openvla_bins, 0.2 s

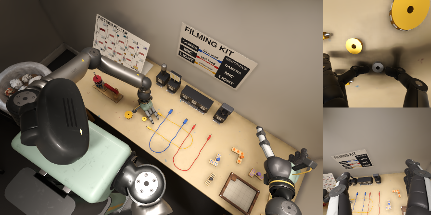R 379 116 641, 38 -60 70, 84 54 2, 126, tips 0 -75 145, 23 74 147, 0 74 147, -23 74 147. L -105 14 1306, -4 39 92, -64 -71 28, 31, tips 0 26 129, 23 -103 129, 0 -23 131, -23 -100 132. Base. Camera 1217, 4 -39 -92

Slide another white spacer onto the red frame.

128 128 128 128 128 128 255 128 128 128 128 128 128 128 128 128 128 128 128 128 129 131 128 128 128 30 128 122 128 128 128 128 128 131 128 128 128 128 128 128 128
